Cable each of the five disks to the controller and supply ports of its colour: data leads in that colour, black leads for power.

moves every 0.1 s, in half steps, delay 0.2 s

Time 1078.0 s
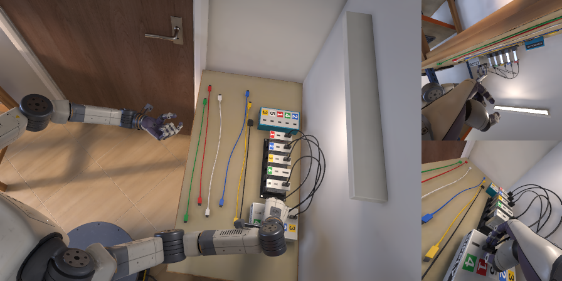C566 R561780306509600503528494596024t516528624i524567625m506566625r490540566l479540557e479764276 L478759383566425502440448561010t515471624i516435625m506456574r490460566l479461559e364738376

R482496503499500496500
R463488504498500490500
R439480504498500484500r500500499
R422472503497500475500r500500498e427550488
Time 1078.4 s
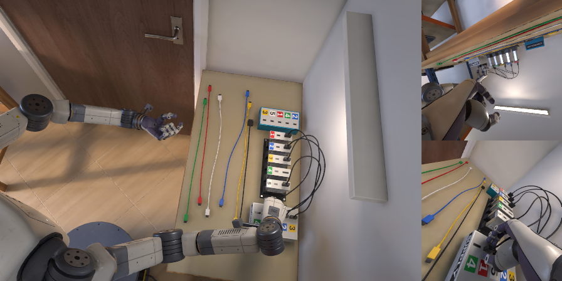C566 R558779306512599503528494596022t515528624i524565625m506565625r490540569l479540559e475766276 L478759383566425502440448561010t515471624i516435625m506456574r490460566l479461559e364738376

R408464501495500465500e417560451
R404460501495500459500r500500498e417560414
R406462500496500457500e425550396
R420466499497500460500e439534399
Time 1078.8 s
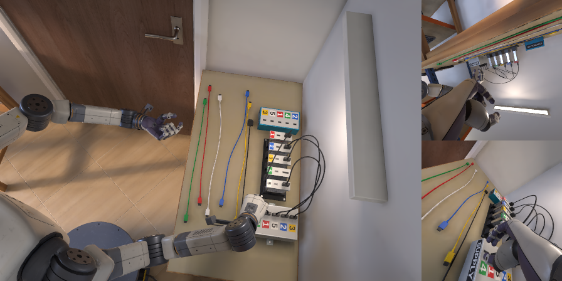C566 R541772306534594499527491596022t515528624i524565625m506565625r490540567l479540559e459777268 L478759384566425502440448561010t515471624i516435625m506456574r490460566l479461559e364738376

R439472498498498467500e457518412
R456480498497498475500e474508428
R476490499499500486500e488502458
Re496500484
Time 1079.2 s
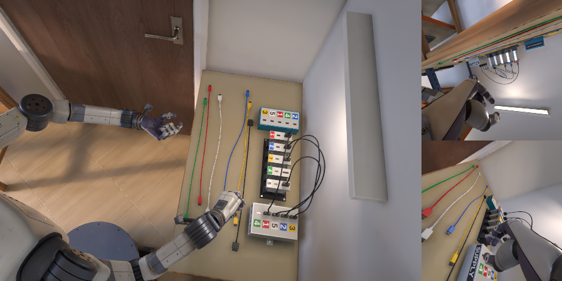C566 R529766306556583497524487596022t515528624i524565625m506565625r490540566l479540559e450782250 L478759384566425502440448561010t515471624i516435625m506456574r490460566l479461559e364738376

R502500499500500500500
hold
hold
hold
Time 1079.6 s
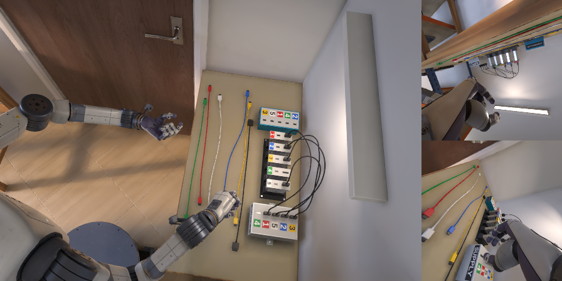C566 R528765306557582497523487596022t515528624i524565625m506565625r490540566l479540559e449782248 L478759383566425502440448561010t515471624i516435625m506456574r490460566l479461559e364738376

hold
Ri500501501m500499500
Rt500492502i499510503m500492495
Rt500478502i497525502m499480478
Rt500466500i494533499m500479461
Rt500468497i494529496m500489459
